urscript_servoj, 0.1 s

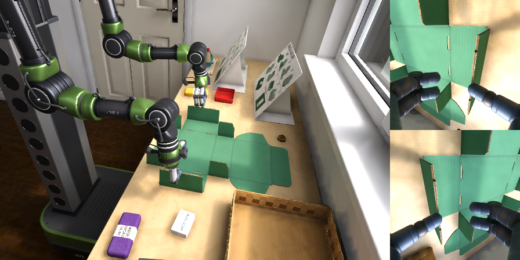R joints 3 1 94 -10 -85 -93, 508 -194 89, 16 49 -86, -10 87 48, 37, tips 0 -26 128, 12 28 131, -12 28 131. L joints 1 1 95 -11 -85 -90, 507 181 89, 16 -48 -86, 9 88 -47, 38, tips 0 26 127, 12 -28 130, -12 -28 130. Torso joints 680. Base. Camera 650 -796 698, -14 79 -60, 98 21 5
servoj([0.0534, 0.0193, 1.6489, -0.1785, -1.4750, -1.6167]) # right
rq_move(180) # right
set_thumb([0.000, -0.026, 0.128]) # right
set_index([0.012, 0.028, 0.131]) # right
set_middle([-0.012, 0.028, 0.131]) # right
servoj([0.0160, 0.0143, 1.6550, -0.1925, -1.4864, -1.5745]) # left
rq_move(179) # left
set_thumb([0.000, 0.026, 0.127]) # left
set_index([0.012, -0.028, 0.130]) # left
set_middle([-0.012, -0.028, 0.130]) # left
set_torso([0.680])
set_base([0.000, 0.000, 0.0000])

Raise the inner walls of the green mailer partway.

servoj([0.0562, 0.0213, 1.6224, -0.1639, -1.4617, -1.6155]) # right
rq_move(138) # right
set_thumb([0.000, -0.047, 0.135]) # right
servoj([0.0188, 0.0163, 1.6284, -0.1771, -1.4721, -1.5734]) # left
rq_move(139) # left
set_thumb([0.000, 0.047, 0.134]) # left
set_index([0.012, -0.029, 0.130]) # left
set_middle([-0.012, -0.029, 0.130]) # left
set_torso([0.678])
set_base([0.000, 0.000, 0.0001])
